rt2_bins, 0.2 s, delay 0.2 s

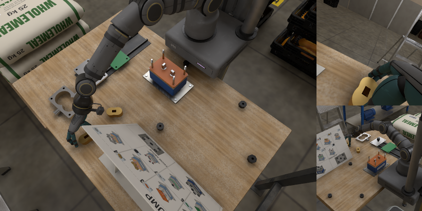R 704 -9 868, 5 34 -94, 99 -15 0, 78, tips 12 -6 105, 17 85 105, 3 85 105. Base. Camera 668 361 1603, -30 -32 -90, -69 72 -2

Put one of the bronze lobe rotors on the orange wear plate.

0 128 128 128 128 128 128 42 128 129 127 129 126 127 128 126 128 128 128 128
